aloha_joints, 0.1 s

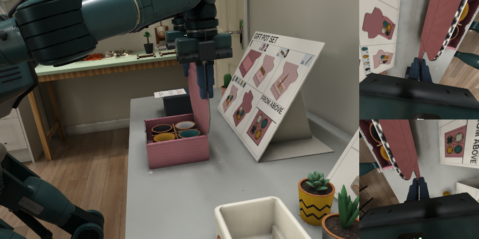R joints 99 28 -89 70 -84 97 -47, 564 -172 185, 1 0 -100, 100 -2 1, 5. L joints 96 12 -84 60 -89 100 -41, 566 65 187, 0 0 -100, -100 0 0, 5. Torso joints 334. Base. Camera 432 -792 363, 10 93 -35, 98 -14 -10
[1.677, 0.209, -1.458, 1.047, -1.546, 1.738, -0.720, 0.05, 1.724, 0.491, -1.556, 1.219, -1.474, 1.692, -0.820, 0.04, 0.334, 0.000, 0.000, 0.000]

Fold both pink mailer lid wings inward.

[1.677, 0.209, -1.458, 1.047, -1.546, 1.738, -0.720, 0.02, 1.724, 0.491, -1.556, 1.219, -1.474, 1.692, -0.820, 0.02, 0.334, 0.000, 0.000, 0.000]
